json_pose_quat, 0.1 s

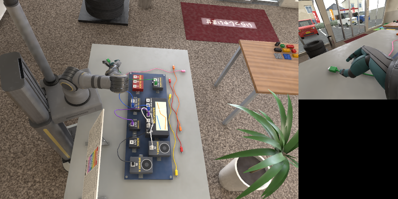R 354 256 51, -19 79 -58, 97 24 0, 19, tips 13 18 104, 13 61 105, 5 37 62. Base. Camera 88 -703 1184, 29 44 -85, 91 -40 11
{"arm": {"position": [0.354, 0.256, 0.051], "rotation": [0.358, -0.549, -0.700, -0.282], "gripper": 0.019, "thumb": [0.013, 0.018, 0.104], "index": [0.013, 0.061, 0.105], "middle": [0.005, 0.037, 0.062]}, "base": [0.000, 0.000, 0.000]}

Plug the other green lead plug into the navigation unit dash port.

{"arm": {"position": [0.347, 0.286, 0.036], "rotation": [0.362, -0.543, -0.706, -0.274], "thumb": [0.013, 0.017, 0.104], "index": [0.012, 0.061, 0.105], "middle": [0.005, 0.037, 0.061]}}
